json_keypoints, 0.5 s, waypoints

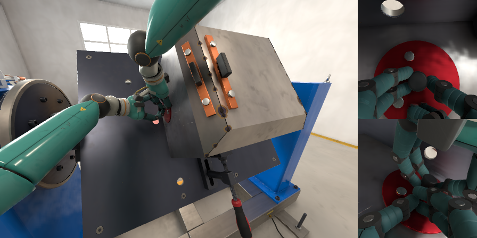R 673 61 955, 71 -7 -70, 56 67 49, 0, tips 0 -6 144, 12 2 146, -12 4 147. L 701 84 931, 73 -65 -22, 43 19 88, 15, tips 0 19 145, 12 -13 146, -12 -14 146. Base. Head 0 20. Camera 201 1 1064, 94 0 -34, 0 -100 0
{"right": {"points": [588.3, 70.1, 1039.2, 667.6, 54.7, 949.9, 678.7, 68.2, 959.7], "thumb": [0.0, -6.4, 144.4], "index": [11.5, 2.2, 146.1], "middle": [-11.5, 4.2, 146.5]}, "left": {"points": [613.3, 161.3, 957.2, 708.6, 87.0, 946.4, 693.3, 80.3, 915.3], "thumb": [0.0, 18.5, 144.5], "index": [11.5, -13.4, 146.3], "middle": [-11.5, -14.4, 145.8]}, "base": [0.0, 0.0, 0.000], "head": [-0.001, 0.348]}

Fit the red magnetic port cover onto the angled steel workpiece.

{"right": {"points": [593.4, 64.2, 1040.1, 672.8, 46.3, 951.4, 684.3, 59.9, 961.3], "thumb": [0.0, -6.1, 144.2], "index": [11.5, 2.3, 146.1], "middle": [-11.5, 2.3, 146.1]}, "left": {"points": [613.1, 161.2, 956.9, 718.7, 91.6, 967.0, 683.2, 75.6, 894.7], "thumb": [0.0, 32.1, 144.9], "index": [11.5, -47.9, 149.9], "middle": [-11.5, -49.1, 149.8]}, "base": [-0.5, 0.2, 0.000], "head": [-0.001, 0.343]}
